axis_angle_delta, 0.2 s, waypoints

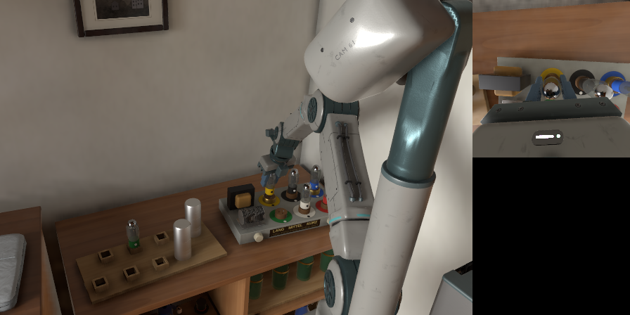R 701 -243 113, 35 -1 -94, -2 -100 0, 35. Base. Camera -322 501 921, 74 -44 -50, -50 -87 3

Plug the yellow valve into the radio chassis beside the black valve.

position: -0.1 0.0 -0.9; gripper: 2.5
base: 0.0 0.0 0.0
